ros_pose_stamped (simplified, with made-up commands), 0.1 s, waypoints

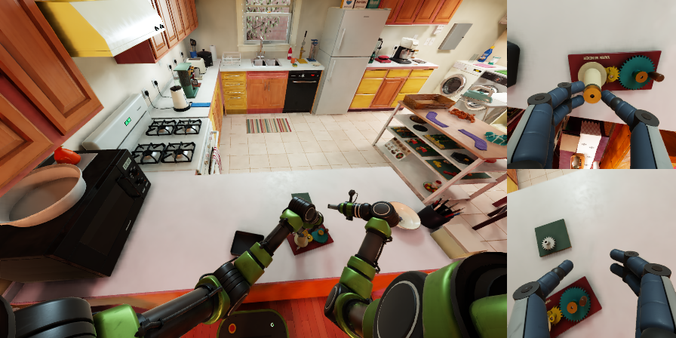R 547 -449 1071, 56 -11 -82, -21 -98 -2, 54, tips 0 -36 146, 12 35 147, -12 35 147. L 447 -261 1040, 1 1 -100, 10 -100 -1, 23, tips 0 22 145, 12 -18 147, -12 -17 147. Base. Camera 129 7 1808, 69 -5 -72, -6 -100 1
right_pose: {position: {x: 0.5468, y: -0.4488, z: 1.0707}, orientation: {x: 0.948, y: -0.106, z: 0.299, w: 0.022}}
right_gripper: {position: 0.0536}
right_thumb: {thumb_x: 0.0000, thumb_y: -0.0358, thumb_z: 0.1456}
right_index: {index_x: 0.0115, index_y: 0.0349, index_z: 0.1467}
right_middle: {middle_x: -0.0115, middle_y: 0.0349, middle_z: 0.1467}
left_pose: {position: {x: 0.4468, y: -0.2607, z: 1.0400}, orientation: {x: -0.999, y: -0.048, z: -0.003, w: 0.005}}
left_gripper: {position: 0.0226}
left_thumb: {thumb_x: 0.0000, thumb_y: 0.0219, thumb_z: 0.1455}
left_index: {index_x: 0.0115, index_y: -0.0183, index_z: 0.1469}
left_middle: {middle_x: -0.0115, middle_y: -0.0173, middle_z: 0.1466}
base: {forward: 0.0000, left: 0.0000, turn_left: 0.000}

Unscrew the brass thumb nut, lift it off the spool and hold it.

right_pose: {position: {x: 0.5474, y: -0.4488, z: 1.0709}, orientation: {x: 0.947, y: -0.104, z: 0.303, w: 0.025}}
right_gripper: {position: 0.0547}
right_thumb: {thumb_x: 0.0000, thumb_y: -0.0361, thumb_z: 0.1456}
right_index: {index_x: 0.0115, index_y: 0.0353, index_z: 0.1470}
right_middle: {middle_x: -0.0115, middle_y: 0.0353, middle_z: 0.1470}
left_pose: {position: {x: 0.4467, y: -0.2619, z: 1.0409}, orientation: {x: -0.989, y: 0.145, z: 0.000, w: 0.001}}
left_gripper: {position: 0.0286}
left_thumb: {thumb_x: 0.0000, thumb_y: 0.0250, thumb_z: 0.1454}
left_index: {index_x: 0.0115, index_y: -0.0224, index_z: 0.1469}
left_middle: {middle_x: -0.0115, middle_y: -0.0223, middle_z: 0.1466}
base: {forward: -0.0003, left: -0.0004, turn_left: 0.000}
